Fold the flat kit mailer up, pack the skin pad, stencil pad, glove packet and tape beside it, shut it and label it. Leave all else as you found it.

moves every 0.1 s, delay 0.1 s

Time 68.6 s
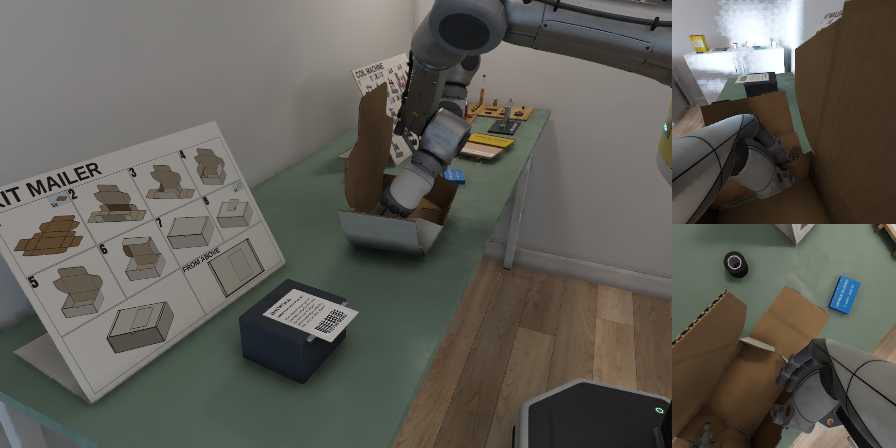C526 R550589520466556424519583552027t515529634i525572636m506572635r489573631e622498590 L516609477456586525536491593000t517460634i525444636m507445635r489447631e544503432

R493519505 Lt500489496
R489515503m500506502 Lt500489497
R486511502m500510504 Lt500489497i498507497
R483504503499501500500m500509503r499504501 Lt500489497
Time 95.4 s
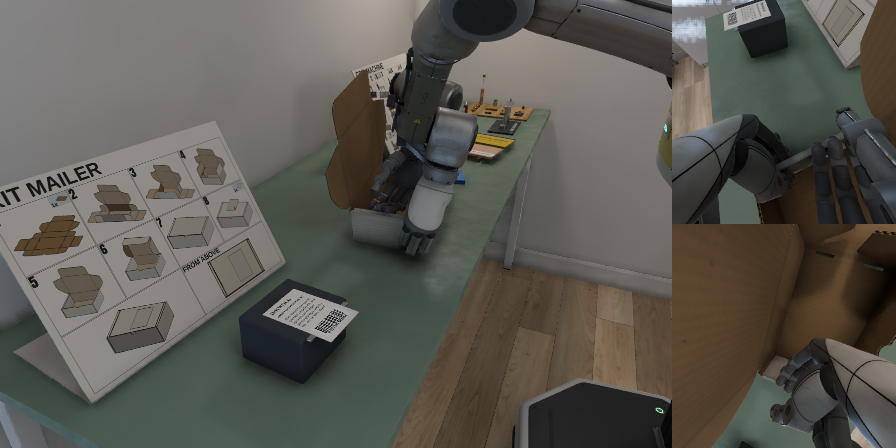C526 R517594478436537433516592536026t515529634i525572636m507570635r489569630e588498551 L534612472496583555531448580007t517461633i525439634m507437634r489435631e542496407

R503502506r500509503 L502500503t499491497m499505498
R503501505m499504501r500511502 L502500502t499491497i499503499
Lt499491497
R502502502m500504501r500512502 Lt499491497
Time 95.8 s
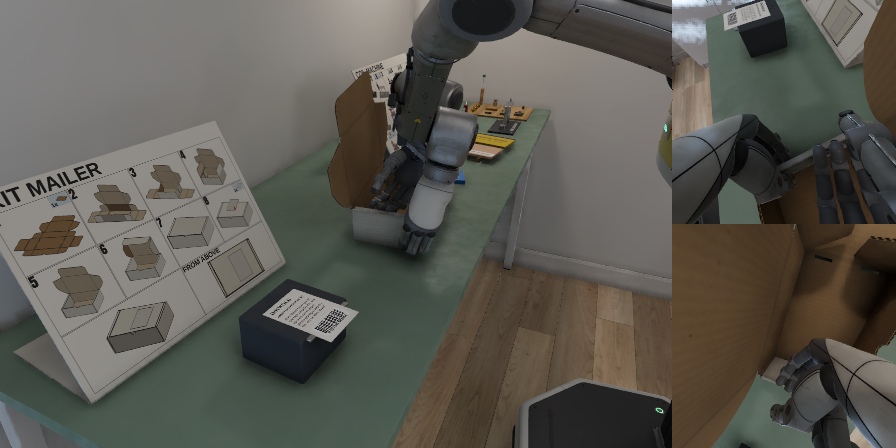C526 R517593480436537433516592536027t515529634i525572636m506571635r489569631e589498553 L534612472496583555531449580008t517462633i524439634m506437634r489435631e542496408

Rr500512502 Lt499491497
R502502501m500504502r500513502 Lt499491497r500500501
R501499500r500514502 Lt499491497
R501496498 Lt499491497
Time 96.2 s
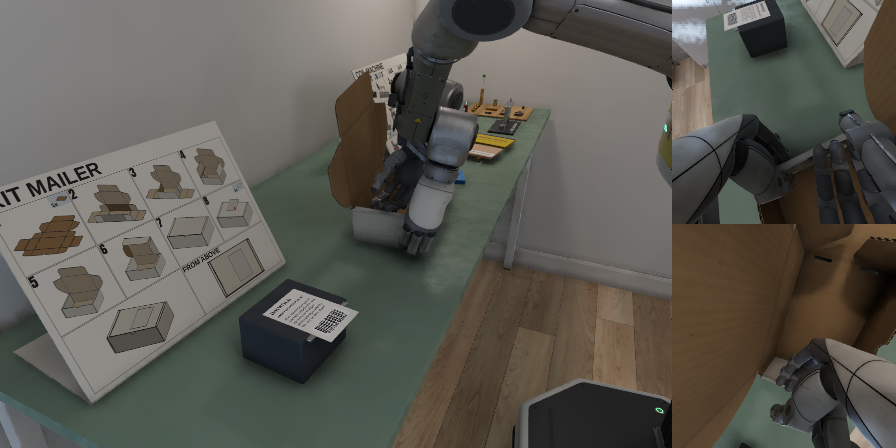C526 R517593480436537433516592536027t515529634i525572636m506572635r489570631e589498553 L534613472496583555531449580008t517462633i524439634m506437634r489435632e542496408

R499496496r500513501 Lt499491497r500502499
R499498493r500511501 Lt499491497
R499503495m501500500 Lt499491497
R500506498m500498499 Lt499491497r500501500
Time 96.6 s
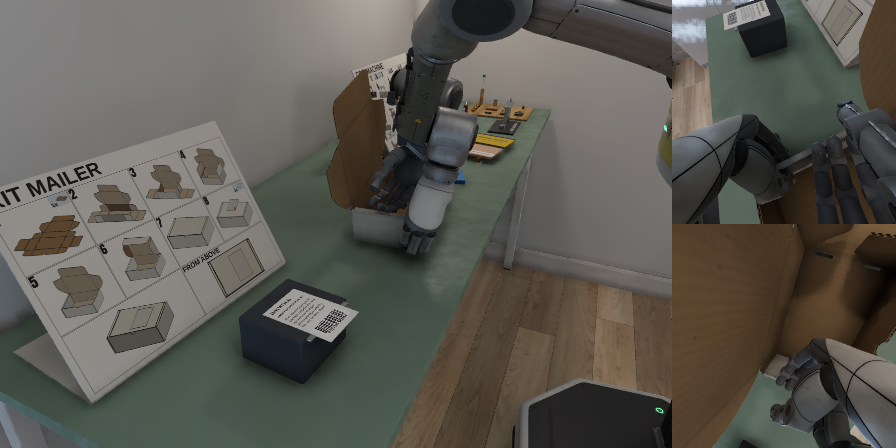C526 R517592478436538433516592537028t515529634i525572636m506575636r489576631e589497552 L534613472496583555531448580007t517461633i524439634m506437634r489436632e542496408

R501507501m500497499r500507502 Lt499491497
R502507502 L501500501t499491498
R502506502 L501501501t499492498
R502506502 Lt499492498i500504499
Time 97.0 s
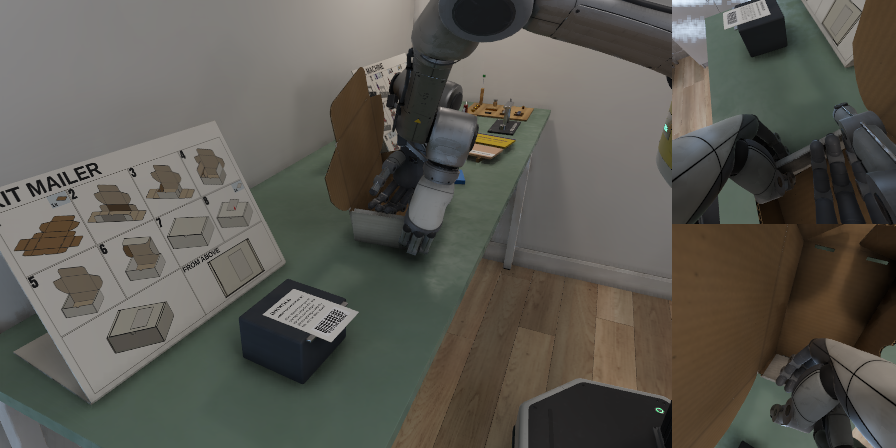C526 R517594478436537433516592536026t515529634i525572636m506570635r489570630e588498552 L534613472496583555531448580007t517461633i524439634m506437634r489436632e542496408

R502506503r499513503 L501502501t499492497
R502507503r499514503 Lt499491497
Rm500504501r499516504 Lt499491497i499503499
Rm500506501r499517504 Lt499491497m500503499r500502499
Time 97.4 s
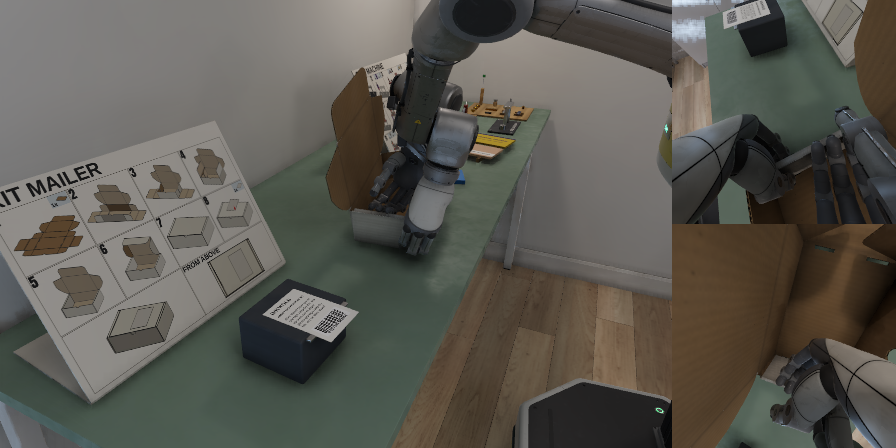C526 R517594478436537433516592536025t515529634i525572636m506568634r489568630e588499552 L534613472496583556531448580006t517461633i525439634m506438634r489436632e542497408

Rr499519504 Lt499491497
Rm501508502r499520504 Lt499491497
Rm501509502r499521504 Lt499491497r500501500
Rm501509503r499522504 Lt499491497
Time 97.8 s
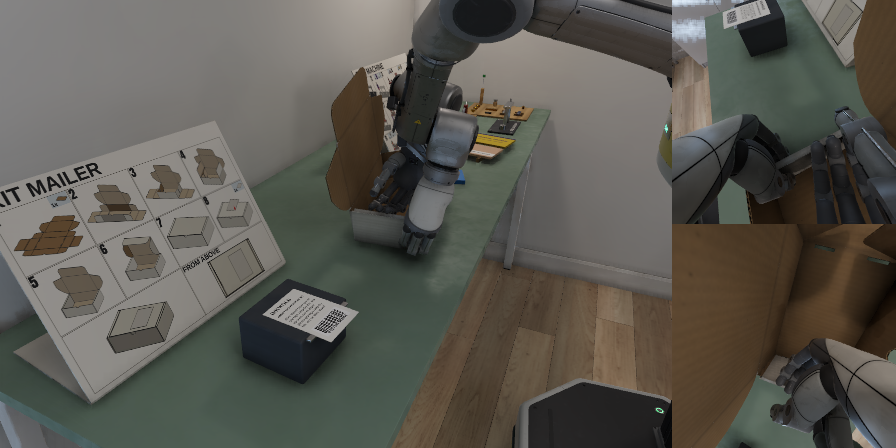C526 R517594478436537433516592536025t515529634i525572636m506568634r489568630e588499552 L534613472496583556531448580006t517461633i524439634m506438634r489437631e542497408

Rm501510503r499523504 Lt499491497
R502499502m501510503r498524504 Lt499491497
R502493502502500500500m501511503r498524504 Lt499491497
R503491504507498497500r498523503 Lt499491497m500502499
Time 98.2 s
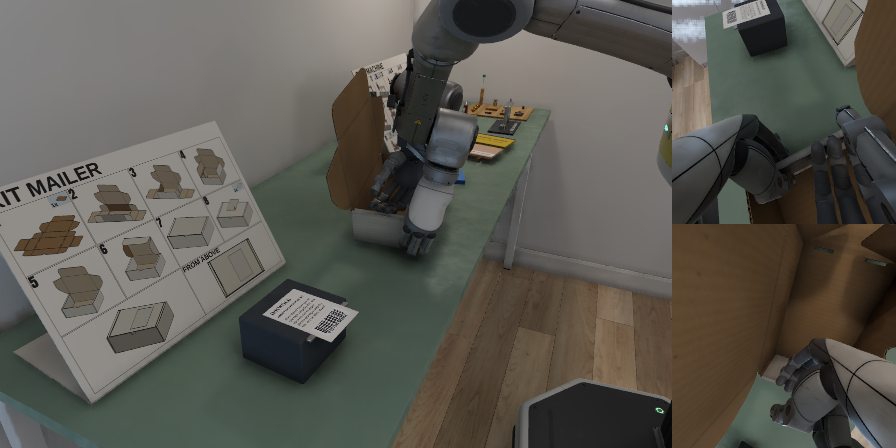C526 R517593479436537433516592536027t515529634i525572636m507573636r489573632e588499553 L534613472496583556531448580007t517462633i524440634m506438634r489437632e542497408

R504493506513496493500t500499500i500501500m500506501r499520501 Lt499490497
R506497508520493490500t500497500i500503500m500504500r499518500 L501501500t499489497i500501500
R506501509523492488500t500498500i500502500m499496499r499515500 Lt500489497
R505502507516493491500t499495500i500504499m499497498r501495499 Lt499489497
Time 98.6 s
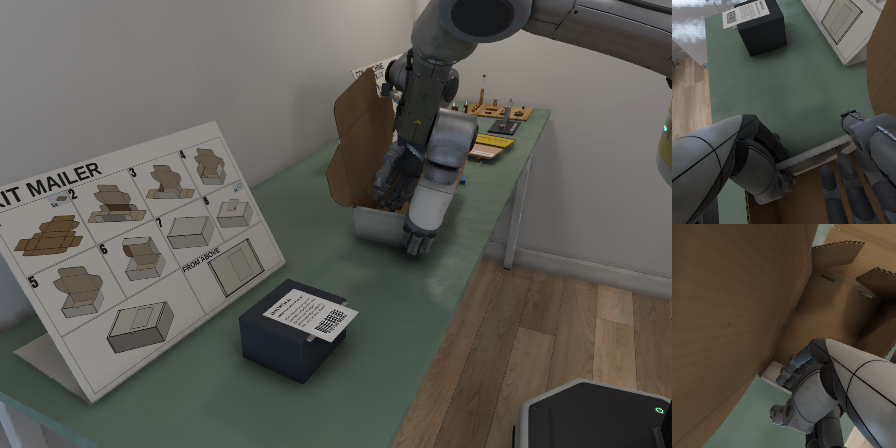C526 R519592482445557439522581555034t515528634i525574636m507581637r487593633e588495551 L534613473497583555531448580007t516463633i524440634m506438633r489437632e542497408

R504504506507496495500t500498500i500502500m500496499r501485498 Lt500489497
R504506507502498497500t499495500i500505500m500502499r501489498 Lt500489497
R504507507501498498500t500498500i500502500m500501500r501493499 Lt500489497
R503507507500498498500t499495500i500505500m500504500r500501500 Lt500489497
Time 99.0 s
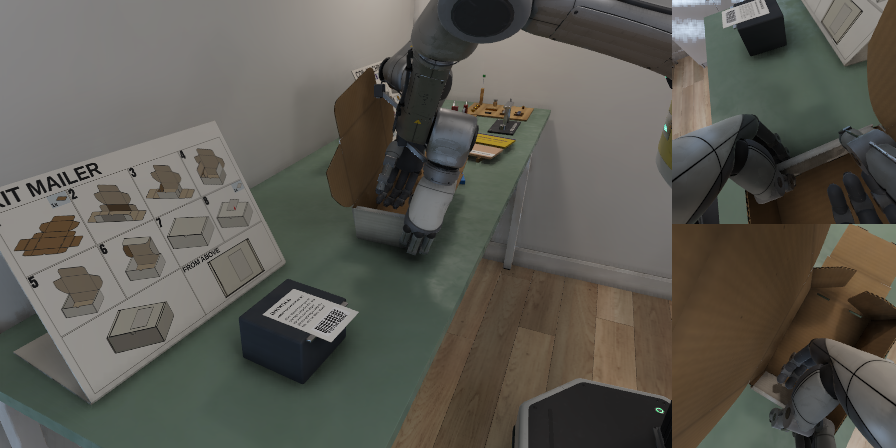C526 R520594485453567442525572564039t514524634i525578636m507578635r488581631e587495547 L534613473497583556531448580007t516463634i524440634m506438633r489437632e542497408

R503507506500498498500t500498500i500501500m500501500r500500501 Lt500489497m500502500
R503507506500498498500t499496500i500504500m500504500r500504500e499507503 Lt500489497
R503507506501498498500t500499500i500501500m500501500r500501500e499507503 Lt500489497
R503509507500498499500t499496500i500504500m500504500r500504499e499510505 Lt500489496
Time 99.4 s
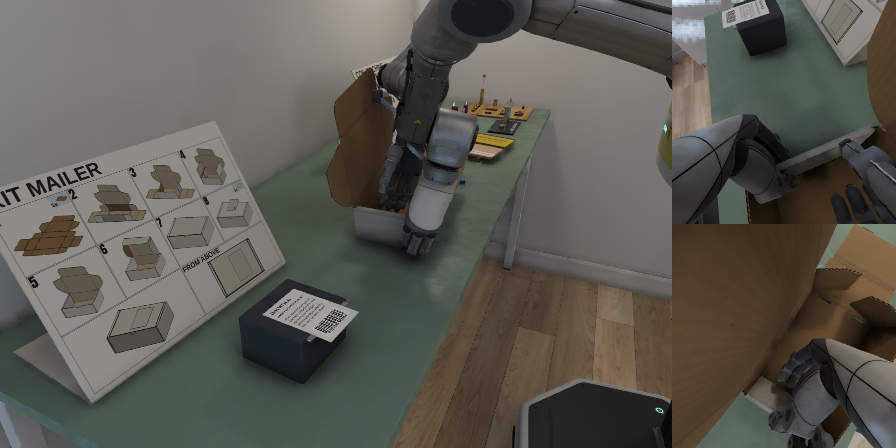C526 R521598487457568441525572565046t514520634i525582635m507582635r489583632e587498550 L534613473497583556531448580007t516462634i524440634m506438634r489436632e542497408

R503513507t500499500i500501500m500501500r500501500 Lt500489496
R503515506498500500500t499496500i500504500m500504500r500504500 Lt500489496
R502513504496500501500t500499500i500501500m500501500r500501500 Lt500489497
R501511503496500502500t499496500i500504500m500504500r500503500 Lt500489497
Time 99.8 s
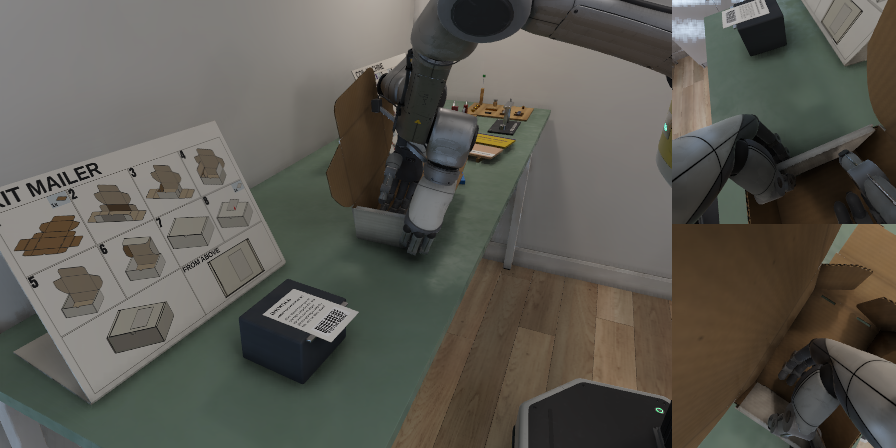C526 R522603489458568439525573564052t513517634i525585635m507585635r489586631e587501552 L534613473497583556531448580007t516462633i524440634m506438634r489436632e542496408

R501510502496500502500t499494500i500506500m500506500r500506500 Lt500489497
R501506501t499491500i500509500m500509500r500509500 Lt500489496
Rt498490500i500510500m500510500r500510500 Lt500489496r500501500
R501500500t498489500i500511500m500515500r500510500 Lt500489496
